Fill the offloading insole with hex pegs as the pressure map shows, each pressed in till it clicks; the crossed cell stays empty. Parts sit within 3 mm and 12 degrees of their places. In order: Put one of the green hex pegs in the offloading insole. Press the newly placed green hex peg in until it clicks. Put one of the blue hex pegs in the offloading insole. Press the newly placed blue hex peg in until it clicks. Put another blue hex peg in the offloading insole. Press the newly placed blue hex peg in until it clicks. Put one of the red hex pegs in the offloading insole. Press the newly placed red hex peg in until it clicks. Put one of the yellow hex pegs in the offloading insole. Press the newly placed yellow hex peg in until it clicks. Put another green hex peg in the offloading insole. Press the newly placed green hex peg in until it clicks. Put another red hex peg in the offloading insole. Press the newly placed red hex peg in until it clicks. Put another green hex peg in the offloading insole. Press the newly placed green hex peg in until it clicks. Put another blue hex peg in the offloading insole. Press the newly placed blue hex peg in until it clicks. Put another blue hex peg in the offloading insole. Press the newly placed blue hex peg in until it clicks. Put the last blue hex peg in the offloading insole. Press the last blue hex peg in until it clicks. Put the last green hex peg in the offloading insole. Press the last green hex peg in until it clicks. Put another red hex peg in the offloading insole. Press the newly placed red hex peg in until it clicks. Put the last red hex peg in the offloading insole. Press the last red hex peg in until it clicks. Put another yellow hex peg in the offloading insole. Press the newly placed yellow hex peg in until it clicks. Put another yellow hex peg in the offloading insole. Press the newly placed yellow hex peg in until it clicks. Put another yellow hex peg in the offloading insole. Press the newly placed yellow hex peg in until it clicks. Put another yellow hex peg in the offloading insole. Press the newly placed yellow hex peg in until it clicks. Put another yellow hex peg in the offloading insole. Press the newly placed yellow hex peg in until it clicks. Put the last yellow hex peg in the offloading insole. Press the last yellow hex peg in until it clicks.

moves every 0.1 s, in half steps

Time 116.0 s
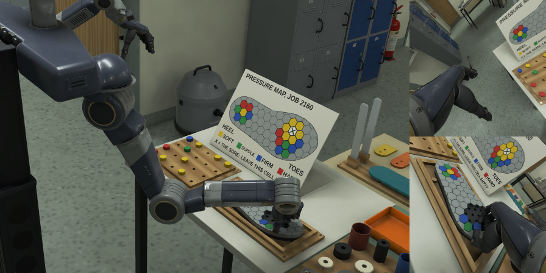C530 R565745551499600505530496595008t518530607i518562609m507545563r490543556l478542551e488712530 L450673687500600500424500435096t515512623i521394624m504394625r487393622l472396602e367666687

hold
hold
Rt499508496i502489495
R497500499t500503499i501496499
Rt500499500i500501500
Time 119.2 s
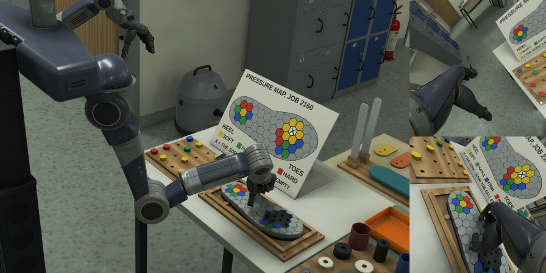C530 R547740578500600499527500596021t517521606i517572608m507544574r490540566l479539559e476718536 L450673687500600500424500435096t515512623i521394624m504394625r487393622l472396602e367666687

R453498589
R454500591502496499500
R454500591
R453500589501498502500
R453498589501498502500
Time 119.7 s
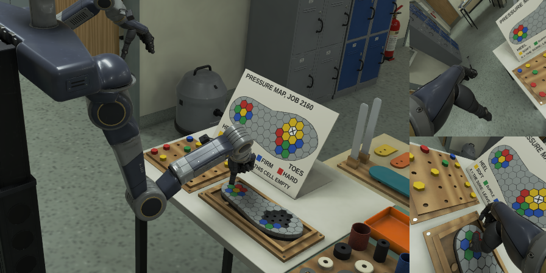C530 R534740604499600499524501597021t517521606i517572608m507544574r490540566l479539559e472720541 L450673687500600500424500435096t515512623i521394624m504394625r487393622l472396602e367666687

R454498591502498499500
R454498591502496499500
R451500590
R453500589500498500500
R453498589502498499500
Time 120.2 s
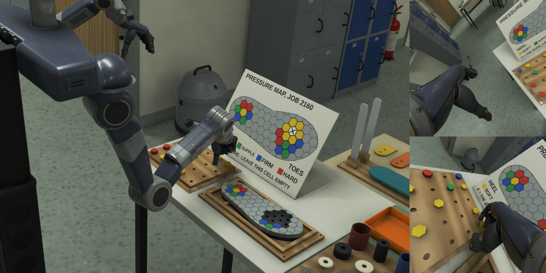C530 R521740630500600499522501598021t517521606i517572608m507544574r490540566l479539559e474718547 L450673687500600500424500435096t515512623i521394624m504394625r487393622l472396602e367666687

R453498589502498499500
R453500589502498499500
R453498589502496499500
R453498589
R455500588500498500500
